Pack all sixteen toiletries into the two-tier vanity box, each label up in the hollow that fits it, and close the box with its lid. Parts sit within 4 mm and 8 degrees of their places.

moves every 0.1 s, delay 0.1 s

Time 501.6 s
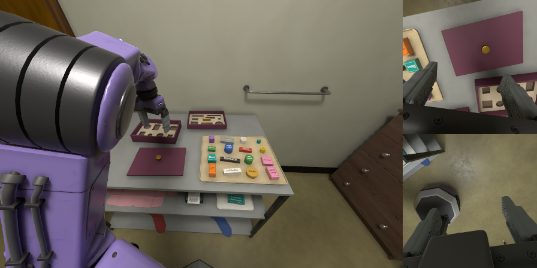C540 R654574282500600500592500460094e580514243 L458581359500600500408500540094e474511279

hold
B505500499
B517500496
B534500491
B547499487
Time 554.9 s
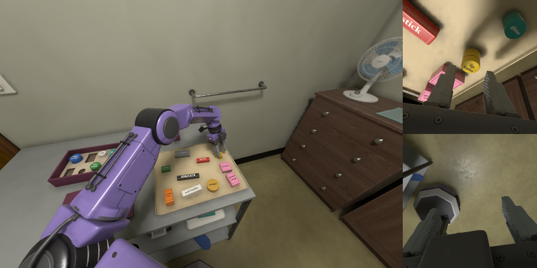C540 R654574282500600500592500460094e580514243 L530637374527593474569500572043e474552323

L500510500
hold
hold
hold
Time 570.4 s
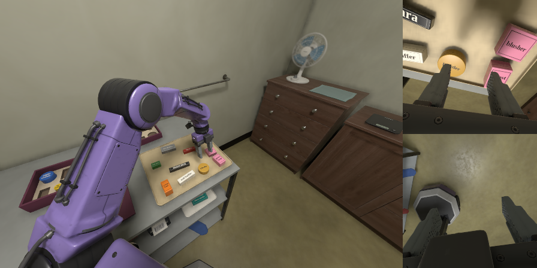C540 R654574282500600500592500460094e580514243 L511628365513598482579501562056e471531312

L541515505
L526517504
L513513502
hold
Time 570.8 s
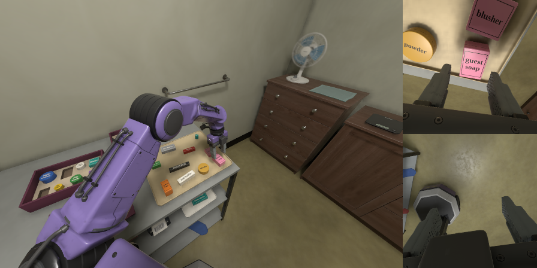C540 R654575282500600500592500460094e580514243 L526632367512598483579501561056e480539314

hold
hold
hold
L498502499
L497504499
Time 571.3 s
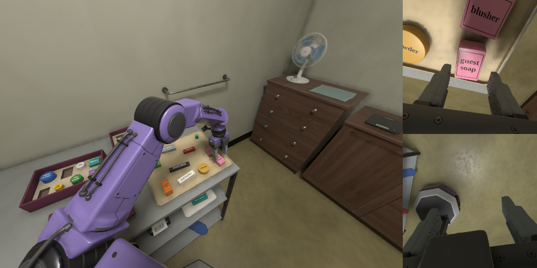C540 R654574282500600500592500460094e580514243 L528634367512598483579500561056e480541314

L497508498
L498511499
L499515499
L499516500
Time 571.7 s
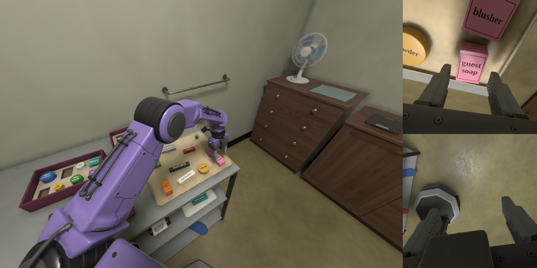C540 R654574282500600500592500460094e580514243 L527636367512598483579500561056e480541315

L500513500
L500509500
hold
hold
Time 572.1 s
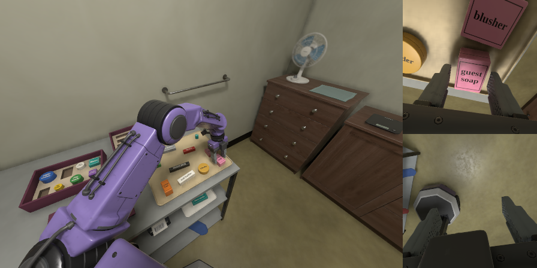C540 R654574282500600500592500460094e580514243 L527641367512598483579501561056e481544316

hold
L500500500501500500480
hold
hold
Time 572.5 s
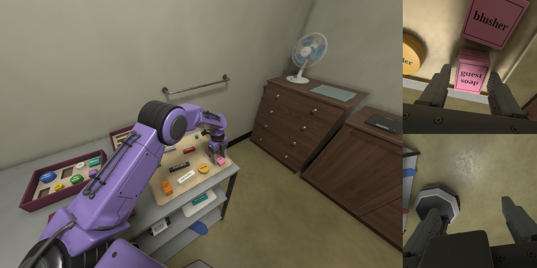C540 R654574282500600500592500460094e580514243 L527641367512598483579500561043e481544316

hold
L500494500
L500484500
L497470500e496484492
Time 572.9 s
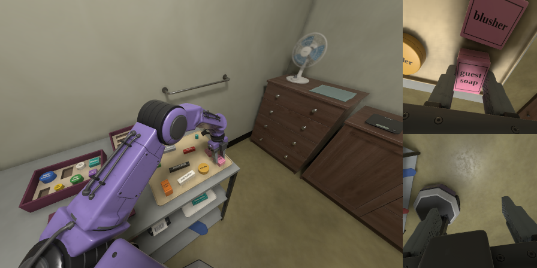C540 R654575282500600500592500460094e580514243 L527641367512598484579500561041e481543315

L491458499e492476489
L476456497500501500500e484469487
L458464495e474466488
L441477494499502500500e466467489
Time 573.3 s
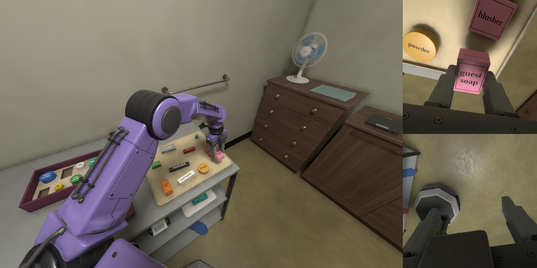C540 R654574282500600500592500460094e580514243 L523628366512598485579500561041e478536312

L432487493
L428493492499502500500
L427496492
L427498492500502501500
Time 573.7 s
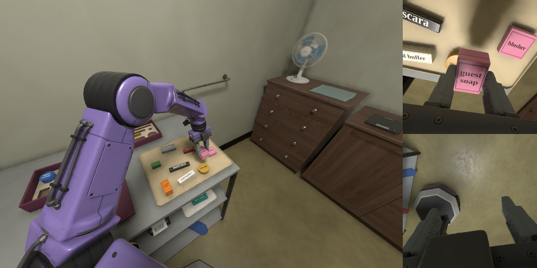C540 R654574282500600500592500460094e580514243 L499623364513598484580499559041e464524308

L427499492e462484491
L427499492500502501500e463487491
L427499492e463489490
L427499491499502500500e463492490
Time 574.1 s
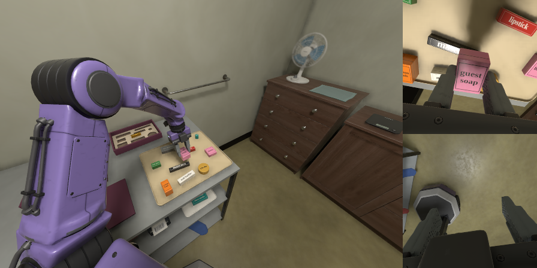C540 R654574282500600500592500460094e580514243 L478623362512598484581500558041e454520306

L426499491e463494490
L426499491499502500500e464496490
L427498492
L427498492500502501500
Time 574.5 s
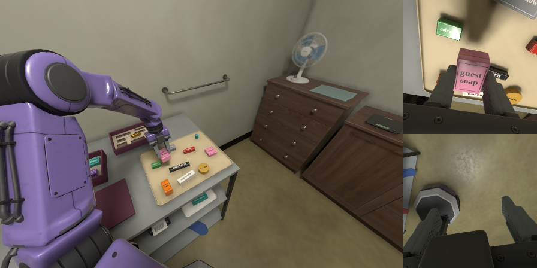C540 R654574282500600500592500460094e580514243 L455622359512598483582499557041e442518302

L427498492
L427499492500502501500
L427499492
L427499492e470506493
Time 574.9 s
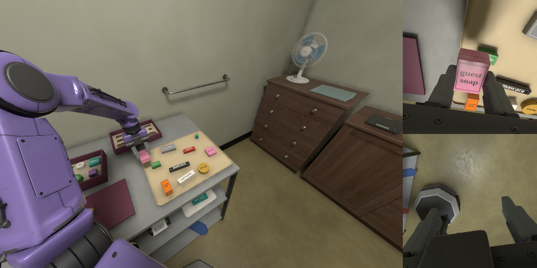C540 R654574282500600500592500460094e580514243 L432622357512598483583499555041e430518299

L427498492500501501500e472507493
L426498492500502501500e473509494
L427498492e478510498
L427498492e482512502
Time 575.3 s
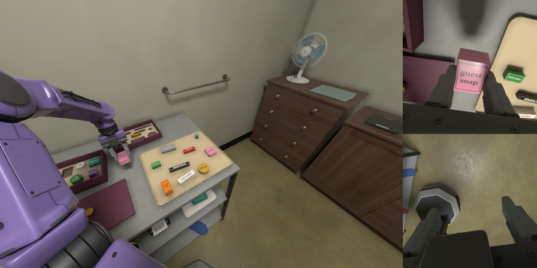C540 R654574282500600500592500460094e580514243 L408621354511598483584500554041e420520296

L427498492500501501500e481514503
L427498492500502501500e476517502
L427498493e472521501
L427498492500502501500e471524501
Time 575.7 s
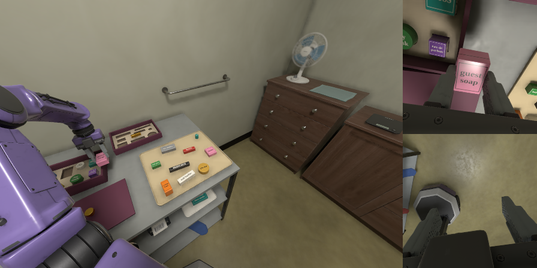C540 R654574282500600500592500460094e580514243 L381620352511598483585500552041e410526296

L427498492e471528502
L428499492500502500500
L428500493
L431503493
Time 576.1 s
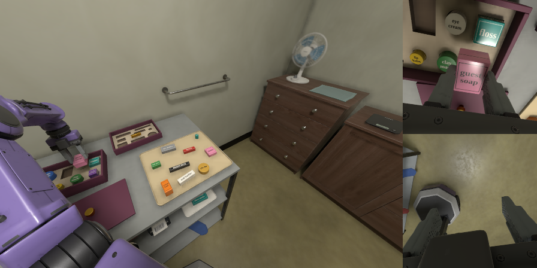C540 R654574282500600500592500460094e580514243 L361620350511598482586499551041e403533297

L435507494500501501500
L448512494
L463515495
L478514497
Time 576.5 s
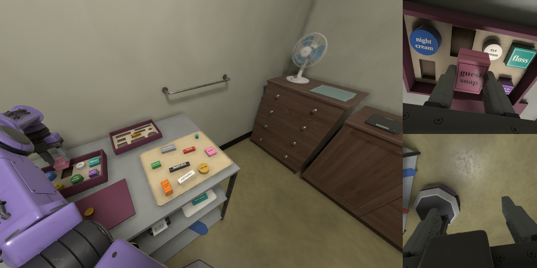C540 R654574282500600500592500460094e581514243 L340623347511598482587499550041e393552299

L490509499
hold
hold
hold
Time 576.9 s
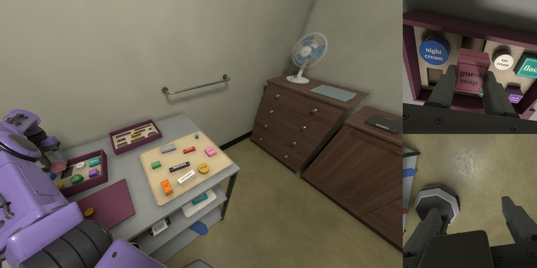C540 R654574282500600500592500460094e580514243 L337626347510598482587500550041e392556300

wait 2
L500512500
L501524500
L501530499
L500528500
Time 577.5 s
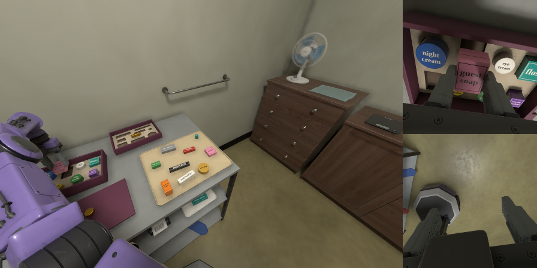C540 R654574282500600500592500460094e580514243 L337630347510598482587500550041e391558300

L500520500
L500514500
hold
hold
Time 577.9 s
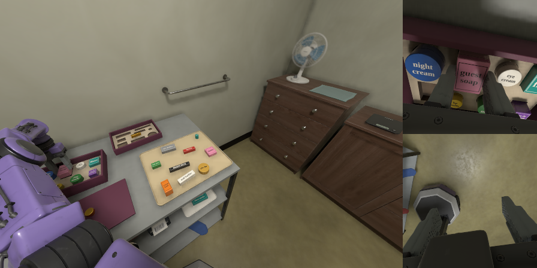C540 R654574282500600500592500460094e580514243 L337637347510598482587500550041e391561301

L500501500
hold
hold
hold
L500504500
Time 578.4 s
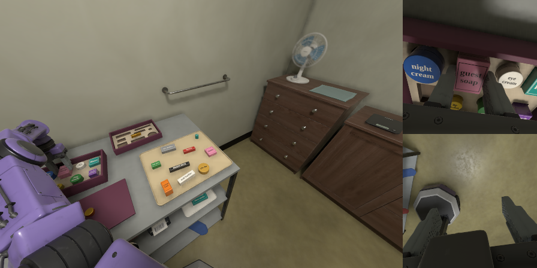C540 R654574282500600500592500460094e580514243 L337638347510598482587500550041e391562301

L500509500500500500511
hold
hold
L500502500
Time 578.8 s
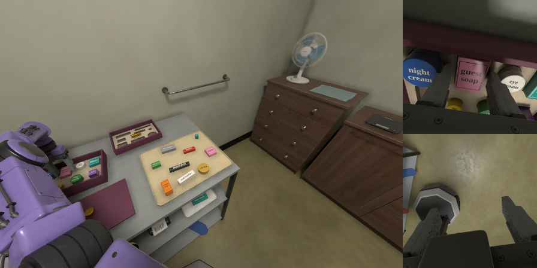C540 R654574282500600500592500460094e580514243 L337640347510598482587500550052e390563301

L500499499
L500490499
L501479500
L509467500499501499500
